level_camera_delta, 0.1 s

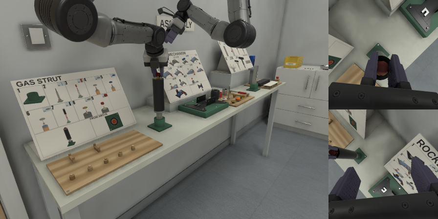R 15 -1 1048, -56 82 -11, -20 0 98, 94. L -29 132 842, 8 86 51, 99 0 -16, 21. Base. Camera 1168, -1 34 94, 100 3 0

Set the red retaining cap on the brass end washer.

R500500500 L501509499500500500492 B500500500
